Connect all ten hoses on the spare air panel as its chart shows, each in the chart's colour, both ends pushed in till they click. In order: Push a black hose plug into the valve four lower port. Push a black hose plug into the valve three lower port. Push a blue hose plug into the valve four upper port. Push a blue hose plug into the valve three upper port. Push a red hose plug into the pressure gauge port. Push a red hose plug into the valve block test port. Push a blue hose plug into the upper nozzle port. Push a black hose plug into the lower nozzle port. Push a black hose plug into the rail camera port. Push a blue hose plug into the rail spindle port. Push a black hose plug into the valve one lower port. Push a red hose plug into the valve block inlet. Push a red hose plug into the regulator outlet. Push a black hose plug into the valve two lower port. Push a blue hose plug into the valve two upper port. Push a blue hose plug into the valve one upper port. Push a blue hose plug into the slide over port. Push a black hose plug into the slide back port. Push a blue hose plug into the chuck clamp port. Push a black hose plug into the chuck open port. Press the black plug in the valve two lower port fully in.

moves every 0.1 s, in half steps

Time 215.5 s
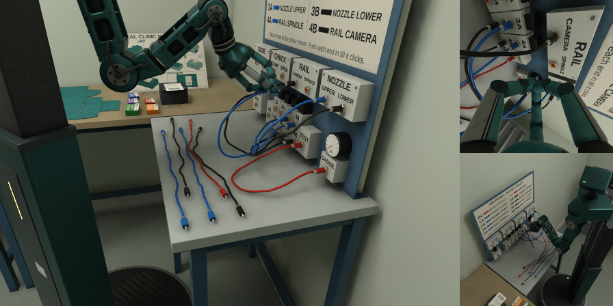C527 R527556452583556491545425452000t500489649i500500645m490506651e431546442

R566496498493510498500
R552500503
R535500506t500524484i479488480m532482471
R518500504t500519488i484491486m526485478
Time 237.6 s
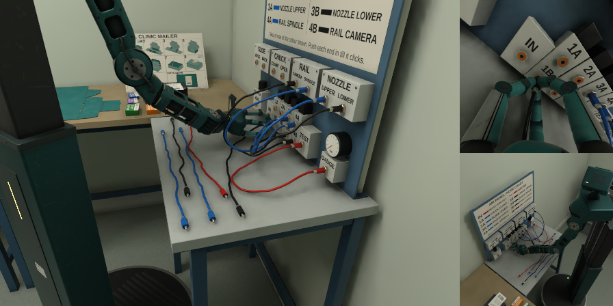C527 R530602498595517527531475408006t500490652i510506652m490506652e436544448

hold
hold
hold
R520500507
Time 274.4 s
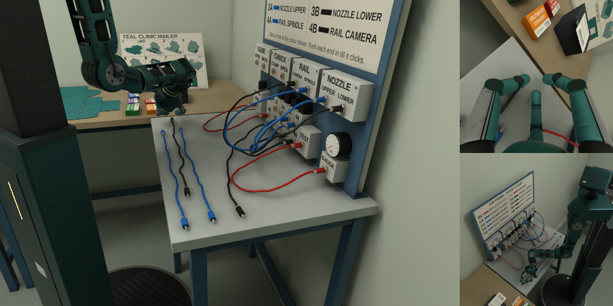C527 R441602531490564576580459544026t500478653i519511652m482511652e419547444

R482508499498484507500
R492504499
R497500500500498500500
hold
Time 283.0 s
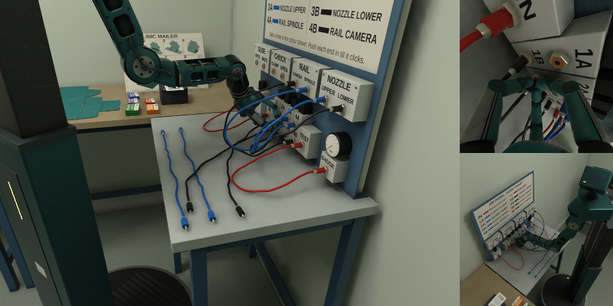C527 R534599487576565494544442432013t500483651i509505649m486508651e439543451

R497502500500498497500i512507504m491505502
R499500498502494486500t500495501i511506504m496502501
R499504496506488475500i511506503m499500500
R497506492507486470500i511506504m501499500
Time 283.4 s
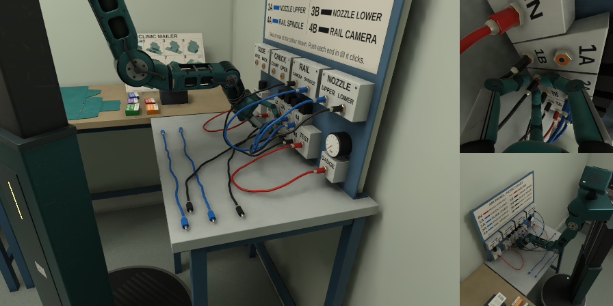C527 R534600487583556500541438433026t500478652i516509651m480511653e435545449

R494508492507484470500i510506503
R494508495507484470500t500499501
R494510495507484470500
R494512495506484468500i498499499
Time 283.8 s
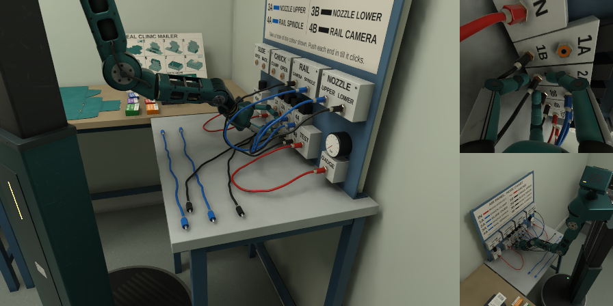C527 R533600486593536512534433434032t500477653i524514654m481511653e428546445

R494514495506484468500t500501500i495497499
R495512496507484470500i495497499
R494510495506486471500
R496504495504490479500
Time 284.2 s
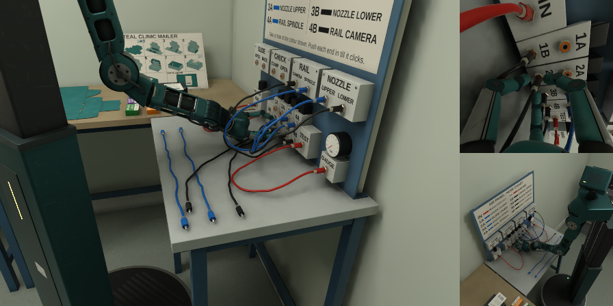C527 R532602485596515523527430434027t500479653i519511653m481511653e427546444

hold
R501500502
R501500502t500503500i497498500m502499500
Rt500506500i495497500m505497500
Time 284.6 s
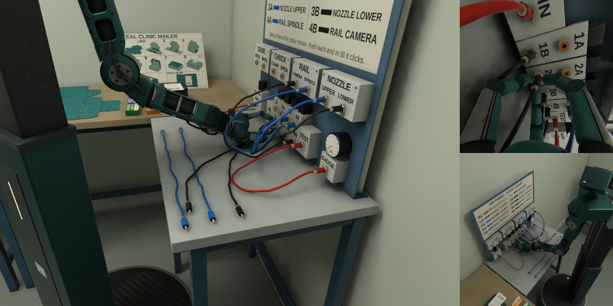C527 R532602485596513524526430434024t500480653i518510653m482510653e428546444

Rt500506500i495497500
Rt500506500i495497500m505497500
Rt500506500i495497500m505497500
Rt500506500i495497500m505497500
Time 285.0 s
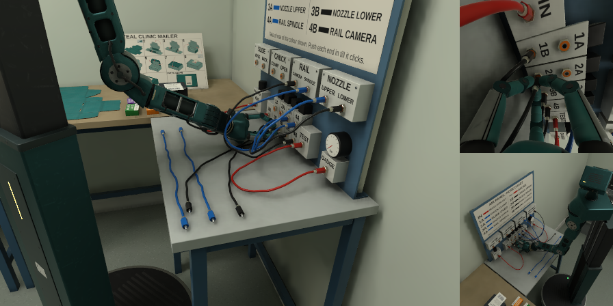C527 R532602485596513524527430434011t500487654i512507653m487507653e428546444

Rt500501499i494497499m501499499
Rt500514492i484491490m516491490
Rt500527483i469482475m531482476
Rt500530481i466480470m535480471
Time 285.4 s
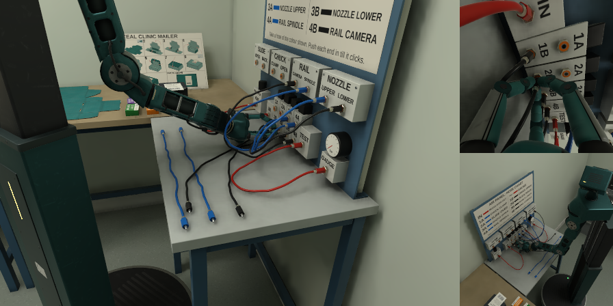C527 R532602485596513524526430434007t500489652i510506653m489506652e428546444

Rt500526484i470482475m531482476
hold
hold
R501500502500504500500
R504500505500506500500
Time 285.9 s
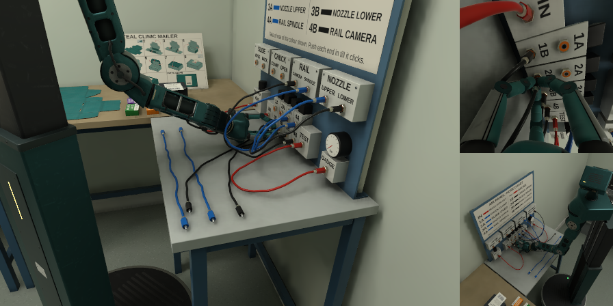C527 R532602485596513523525430433006t500489652i510506653m489506652e428546444

R509500506t500527483i468482473m532481474
R516500505t500529481i466481471m534481472
R525498506t500532478i464479466m537479467
R532498509t500534475i461478461m539477462
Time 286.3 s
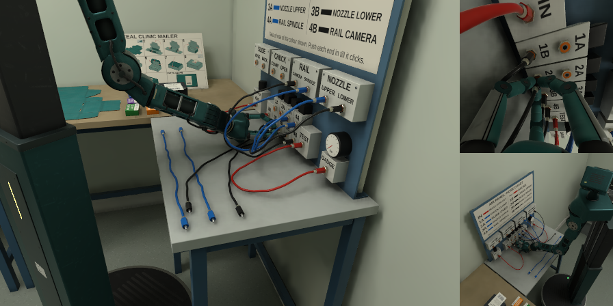C527 R532602486597513522525430433006t500489652i509505652m489506652e429546445

R537498510i461478462m539477463
R538498511
R540496510
hold
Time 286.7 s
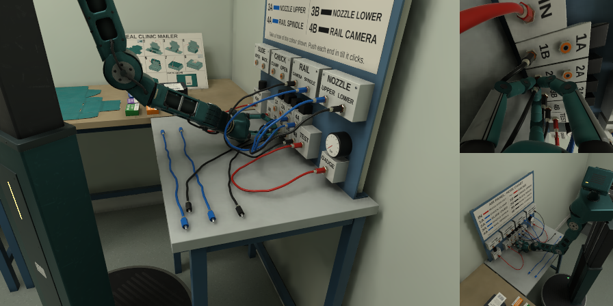C527 R533602486597513522525430433006t500490652i509505652m489506652e431546445

hold
R530498507
R519498506
R510498503
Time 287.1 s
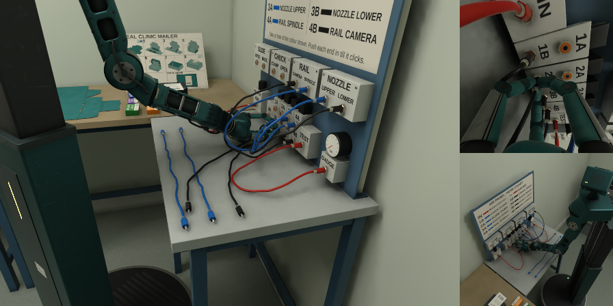C527 R534602486597513522525430433006t500490652i509505652m489506652e431546445

R503498500
R496498498
R494498499
hold
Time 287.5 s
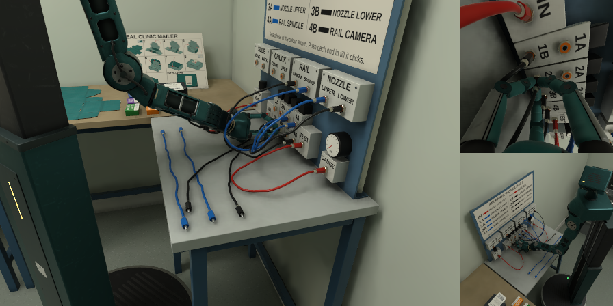C527 R533602486597513522525430433006t500490652i509505652m489506652e429546444

hold
R497500500t500530479i465480467m536479468
R500500500t500515490i480489484m521488485
R501500502t500495498i502501497m499500497
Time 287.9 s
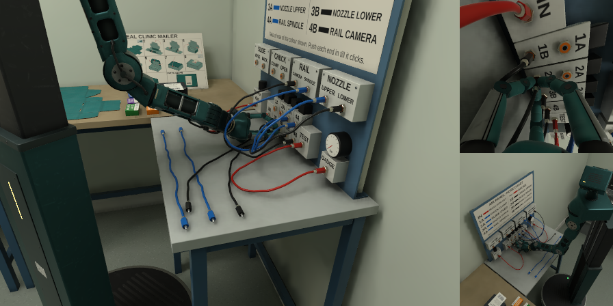C527 R533602486597513522525430433007t500489652i510506652m489506652e429546444

Rt500488500i510506500m491505500
Rt500487501i511506501m490506501
R494500499t500489502m491505502
R479496496t500493501i503502501m497502501
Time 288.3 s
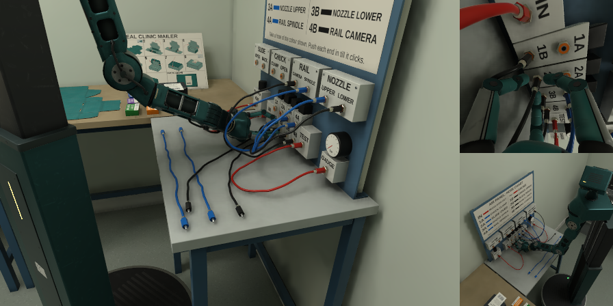C527 R533601486597513522525430433031t500476652i520512652m479512652e429546445

R458488491498500501500
R439472488
R429456488498496501500
R430452490496484505500t500502500
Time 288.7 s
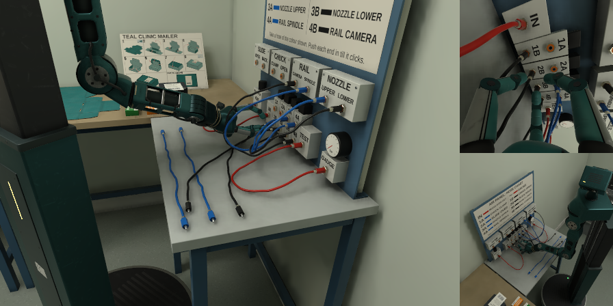C527 R520595484596515524528430434033t500473653i520512653m479512653e415547440

R435458494494472509500t500503500i499499500m502499500
R436470501492466513500t500503499i496498499m504498499
R436482508492464513500t500509496i487493494m513493494
R432494513492464513500t500502499i498499499m502499499
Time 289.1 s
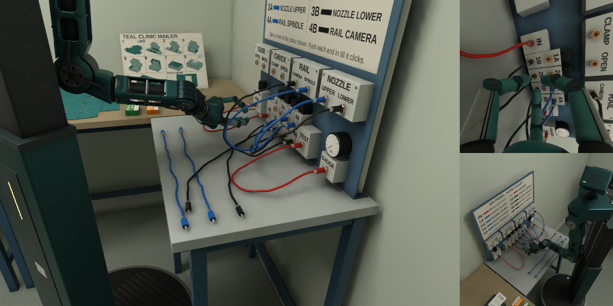C527 R506590485586526544549430447017t500480650i513507650m487507650e403546438

R432500516492464513500t500507498i493496497m507496497
R430506517492464513500t500498502i506504503m494504503
R430508520492464513500
R430510520491464514500
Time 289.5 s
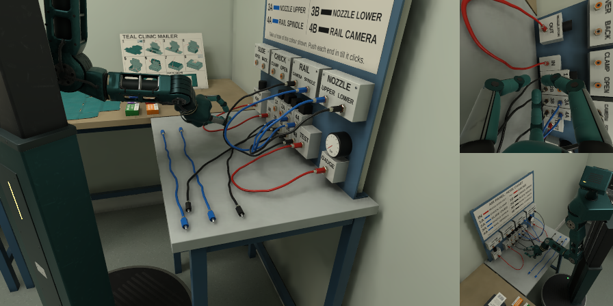C527 R491592489569537562566433466024t500479652i517510652m483510652e399546438

R431512522491462514500
R431514522492462516500
R430516523492464516500
R428518521491464514500
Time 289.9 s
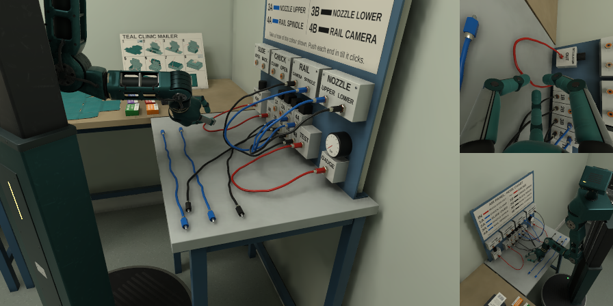C527 R475595494546548575579440490026t500478652i518511652m482511652e399545437

R424520522490464513500
R423520520490464513500
R419518518491464514500
R416518515491464514500
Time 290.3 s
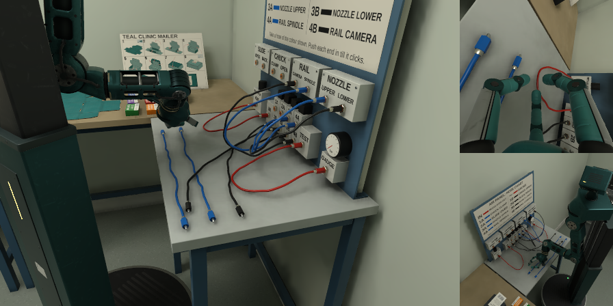C527 R458599498521557580584448515026t500478652i518511652m482511652e399545435

R415516514491464514500
R418514511491464514500
R425512506490464513500
R438508501491468512500
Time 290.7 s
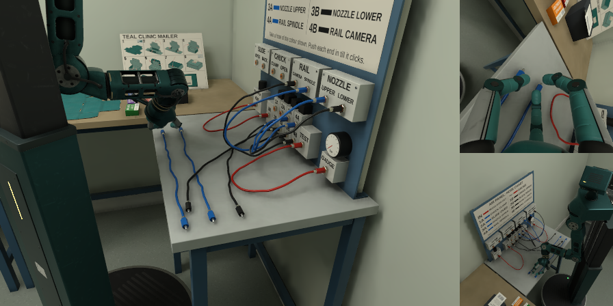C527 R441602500495563577581457539026t500478652i518511652m482511652e400545433

R450504497494474509500
R470502497496484505500
R486502498498492504500
hold
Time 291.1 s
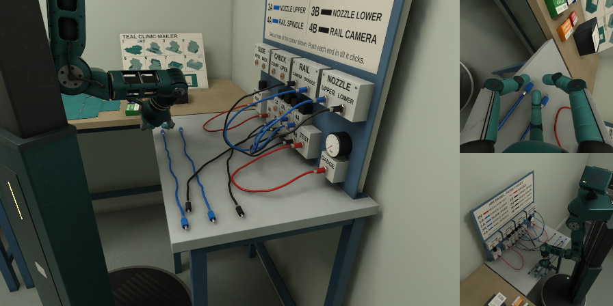C527 R435603499485564575579462548026t500478652i518511652m482511652e401546432

hold
hold
R511512504
R518526507
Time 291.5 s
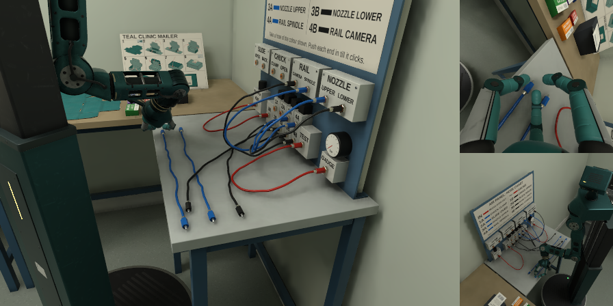C527 R436604500485564575579462548026t500478652i518511652m482511652e402546433

R516532505
R507528502t500502500i498499500m502499500
R500518500t500504500i496498500m504498500
R499510498t500504500
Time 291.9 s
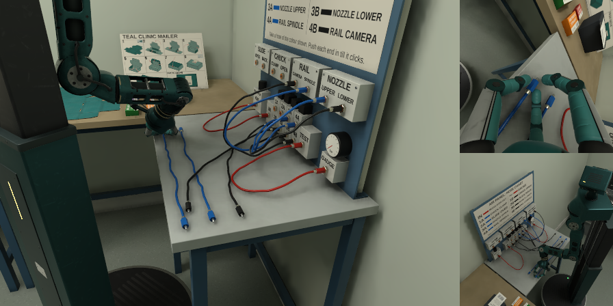C527 R438609500485564575579462548021t500481652i516509652m484509652e405546434

R499506498t500504500i496498500m504498500
R500506500t500503499i495497498m504497498
R501506502t500510495i485491491m515491491
R501508502t500518490i477487483m524486483
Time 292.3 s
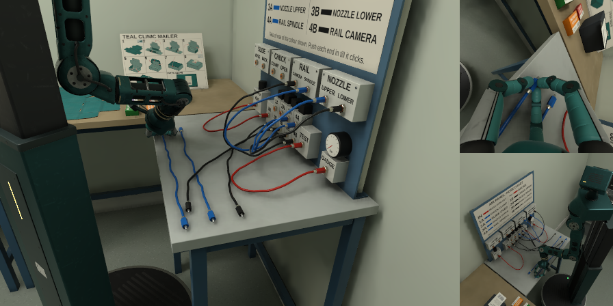C527 R438610500485564575579462548006t500486651i505503647m488507651e405546434

Rt500518490i480488485m524486483
R500508500t500521487i483490486m526485480
R500510500t500527482i478487481m531482473
R500512500t500527481i478487480m532481472
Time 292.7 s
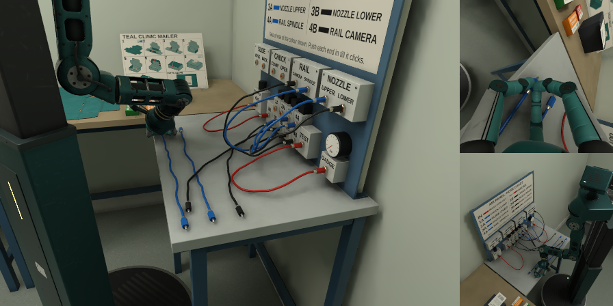C527 R438610500485563576579461548001t500488650i502501644m490506650e405546435

Ri478487480m532481471
Ri477487479m533481470
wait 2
R500510500
R500506500
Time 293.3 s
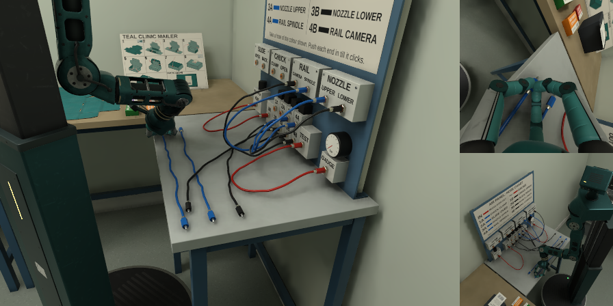C527 R438610500485563576579461548000t500488649i501501644m490506650e405546435

R502496499497502500500
R503482498497504500500
R512464499500516500500
R522452496500528500500t500520487i484491486m528484476
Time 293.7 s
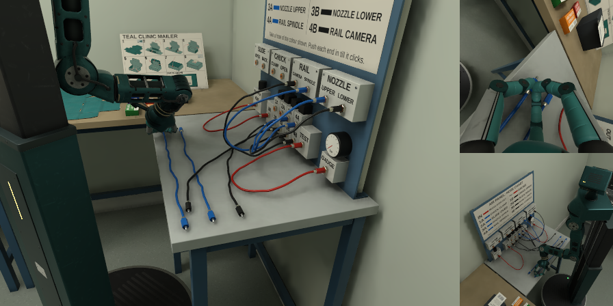C527 R439606500489565576581462545000t500489649i500500644m490506650e403546434

R534444492500534500500t500516491i488493491m524486482
R544442492501536502500
R555444494501538502500t500520488i485491487m527484477
R561448492500538500500t500523485i482489483m530482473
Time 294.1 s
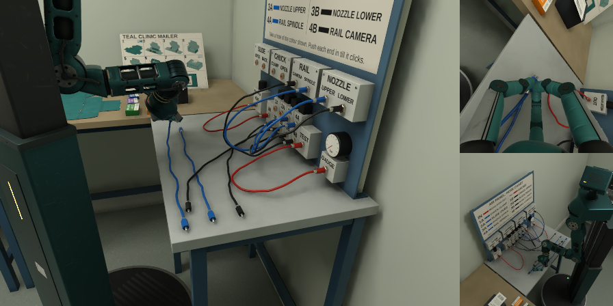C527 R448595498508565576590462523000t500489649i500500644m490506650e399545433

R566450491500538500500t500518489i487492489m525485480
R567452490500538500500t500517490i488493490m524486481
R569454488500536500500
R572460486499536498500t500518490i487492490m525486481
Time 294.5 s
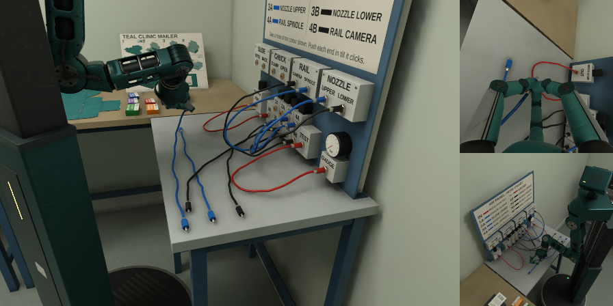C527 R463585496528565571593463498000t500489649i500500644m490506650e400546436

R578466487499538498500
R578472487500538500500
R581478484502538499500
R581484484499538498500
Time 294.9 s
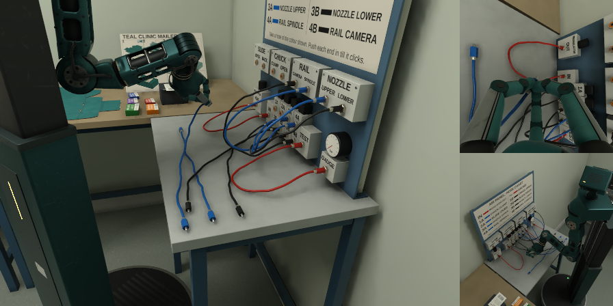C527 R480578492546565560589462473000t500489650i500500645m490506650e406547438

R581488484499538498500
R582490486499538498500
R583496488500538500500t500519489i486492489m526485481
R583502490498538501500
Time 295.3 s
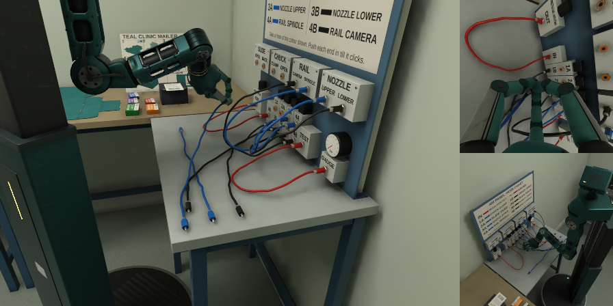C527 R498576489561566545578462450000t500489650i500500645m490506651e414547440

R581506492500536500500t500522486i483490485m529483476
R581510492500538500500t500525483i480488481m532481471
R576516491500538500500t500527481i477487477m535480467
R570518490500536500500
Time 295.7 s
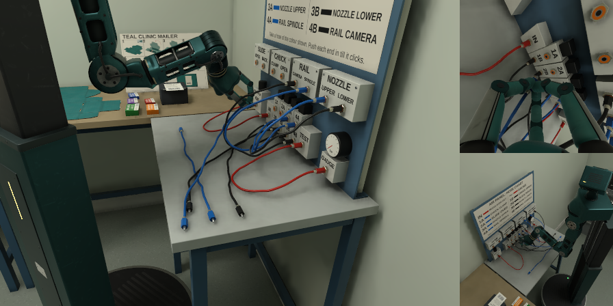C527 R515579487570566527562462431000t500489650i500500645m490506651e423547442

R563522490500530500500t500528481m535480466
R556524491500524500500
R546524495500514500500
R537520500
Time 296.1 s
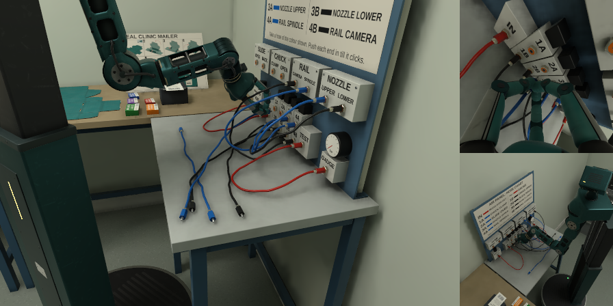C527 R527584485573566514549462421000t500489650i500500645m490506651e430546444

R523514500
Rt500523485i481489483m531482473
R500502500t500519489i486492488m526485479
hold
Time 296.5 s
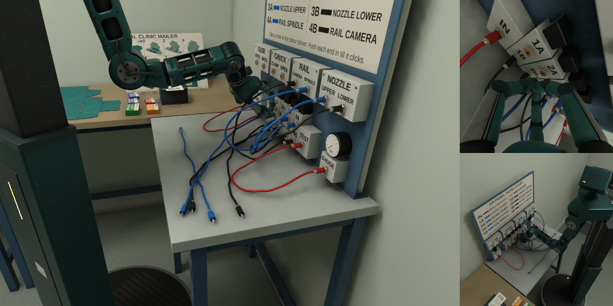C527 R530585485574566514549462421000t500489650i500500645m490506651e432545445

hold
hold
R510496500498508504500
R518494501498514507500
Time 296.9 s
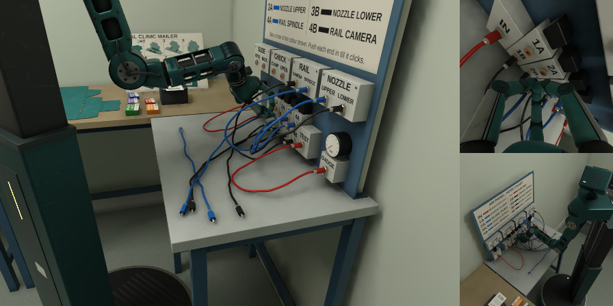C527 R530585484573567512548462421000t500489650i500500645m490506651e433545445

R518496504499512506500
R514500505
R512500503
R512498503
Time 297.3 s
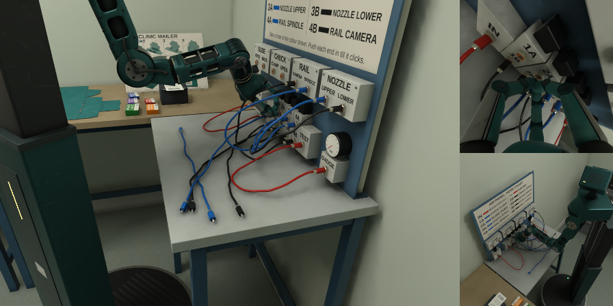C527 R533585485572569508545463418000t500489650i500500645m490506651e437544447

R516498505t500523486i482490484m530483475
R519498506t500526483i479488480m533481470
R519498506t500528480i477487476m536479466
hold
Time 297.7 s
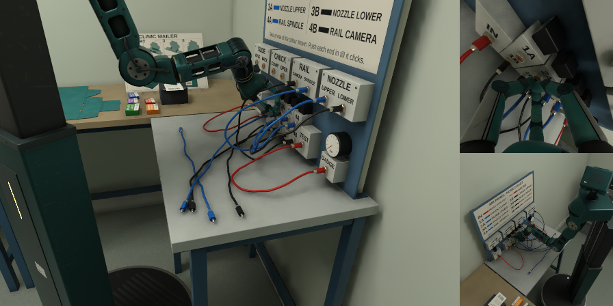C527 R534585485571570508545464418000t500489650i499500645m490506651e439544447

Ri477487477
hold
Rt500527481i478487478m535480467
R510498503t500520487i486492487m527484477
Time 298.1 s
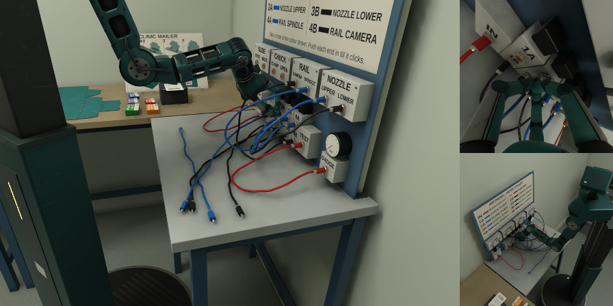C527 R534585485571570508545464418000t500489650i499500645m490506651e439544447

R507500502t500503498i504502501m509495494
Rt500491502i517510507m494504501
Rt500489503i518511508m491505502
R501500502t500489503m490506502
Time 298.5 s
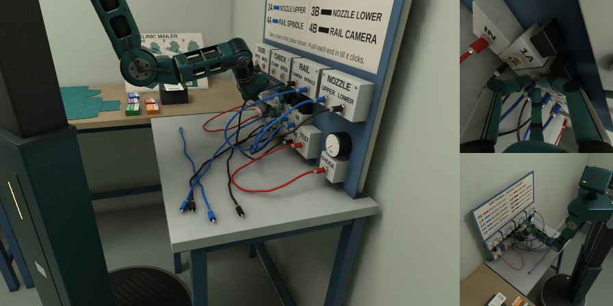C527 R535585486572569508545463418018t500480652i512507650m484509652e438544447

R494500499500500497500t500496501m495503501
R496502498502496486500i507504502
R496508498505492474500t500501500i507504502m501500500
R493510498508492467500t500501500
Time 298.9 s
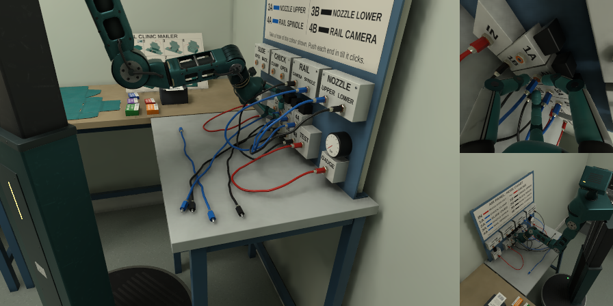C527 R534586486580559512543460419026t500478653i518510652m481511653e434545446

R493510498508492467500i505503502
R493510498508490467500
R493510498506490465500i499499500
R493510498506492465500i497499499
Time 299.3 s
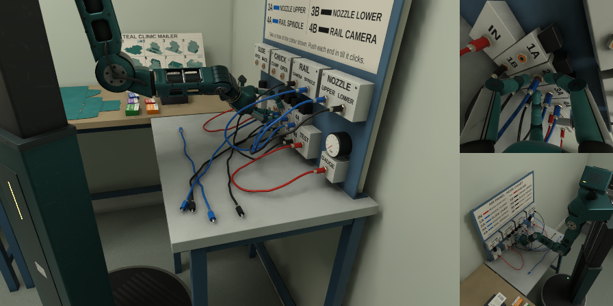C527 R533587485590538520537454419028t500478653i521512654m481511653e425547443

R493510498508492467500
R493510498508492467500
R493508498506492468500
R496506498503494478500
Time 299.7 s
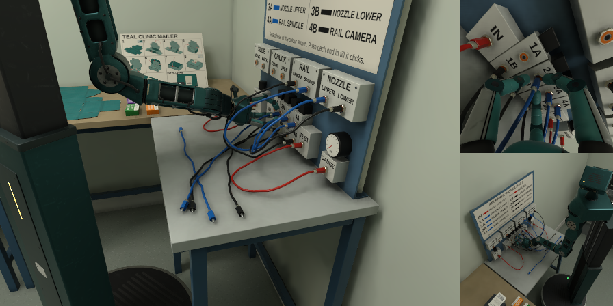C527 R532588485595515527531451419026t500478653i519511653m481511653e422547442

R499502498
hold
Rt500503500i497498500m503499500
Rt500505500i495497500m504497500
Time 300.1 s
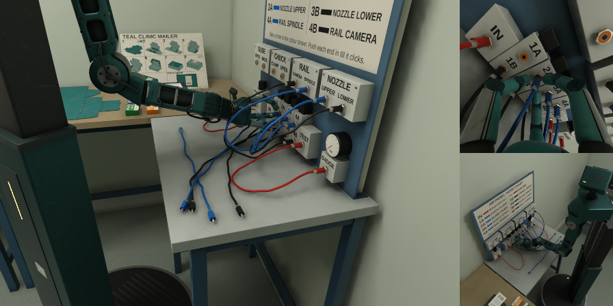C527 R532588485595513527530450419023t500480653i517510653m483510653e422547442

Rt500505500i495497500m505497500
Rt500505500i495497500m505497500
Rt500505500i495497500m505497500
Rt500505500i495497500m505497500
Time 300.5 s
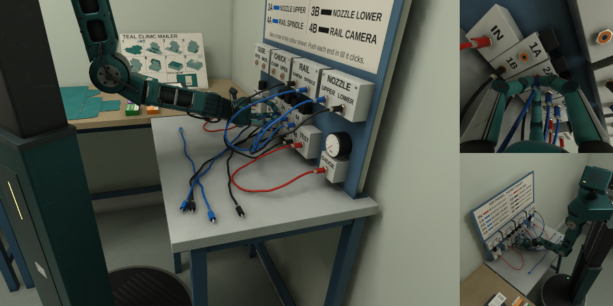C527 R532588485595514527531450419011t500486653i512507653m488507653e422547442

Rt500500499i495497500m501500500
Rt500507496i492495495m509495495
Rt500520489i477487483m525486483
Rt500526485i471483475m531482475
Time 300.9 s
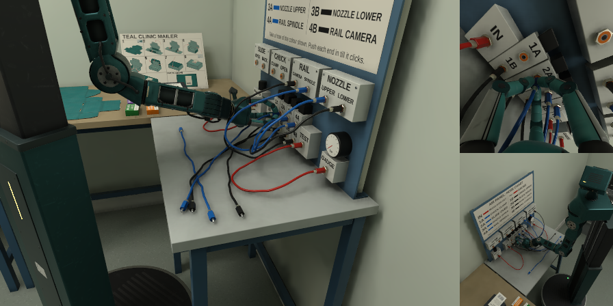C527 R532588485595513527530450419007t500488652i509505652m489506653e422547442

hold
Ri472484477
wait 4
R497502500
hold
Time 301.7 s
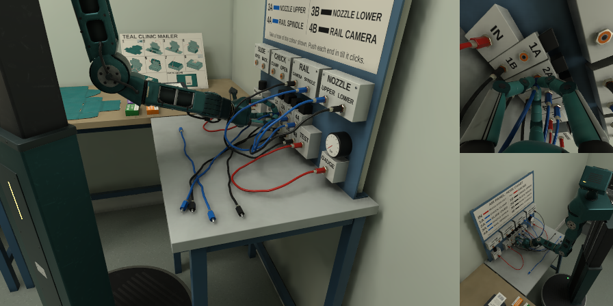C527 R532588485595513527530450419007t500488652i509505652m489506652e422547442

hold
Rt500526483i469482473m533480472
Rt500529480i466480468m536479467
R498500501500500503500t500532477i463479463m538477462
R501498502499500508500m538477462
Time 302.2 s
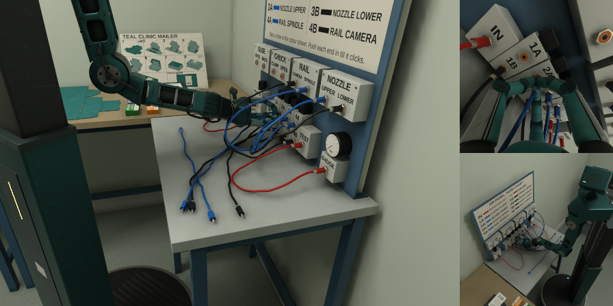C527 R532588485595515527531450419006t500488652i509505652m489506652e422547442

R504496502496500515500i463479464
R510496503
R515498504
R523500508498500501500
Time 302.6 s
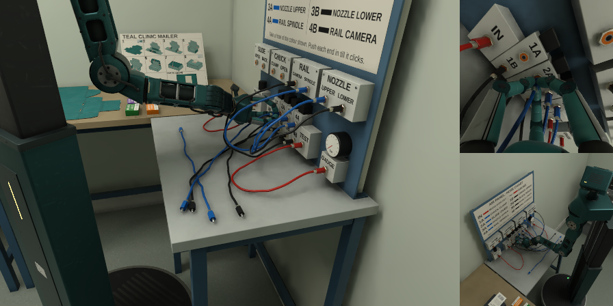C527 R532588485594521527534451420006t500488652i509505652m489506652e423547442

R529500508
R534500509
R537500510
hold
